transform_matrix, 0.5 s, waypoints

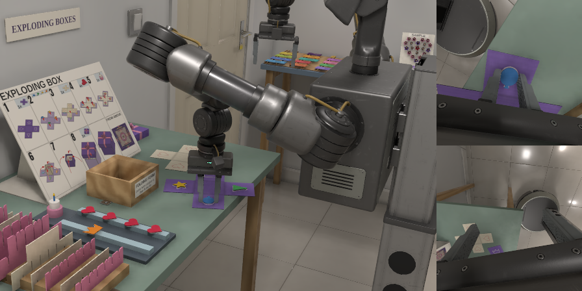R 393 -362 273, 0 0 -100, -95 -32 0, 110. L 370 147 14, 0 0 -100, 92 40 0, 29. Base. Camera -158 1318 653, 37 -86 -36, -91 -42 5
right matrix: 0.323 -0.946 0.003 0.393 -0.946 -0.323 0.004 -0.362 -0.003 -0.004 -1.000 0.273; gripper: 0.110
left matrix: -0.400 0.916 0.001 0.370 0.916 0.400 -0.001 0.147 -0.001 0.000 -1.000 0.014; gripper: 0.029
base: 0.000 0.000 0.000

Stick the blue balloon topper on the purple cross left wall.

right matrix: 0.323 -0.946 0.002 0.393 -0.946 -0.323 0.004 -0.362 -0.003 -0.004 -1.000 0.273
left matrix: -0.400 0.916 0.001 0.370 0.916 0.400 -0.001 0.147 -0.002 0.001 -1.000 0.017; gripper: 0.025
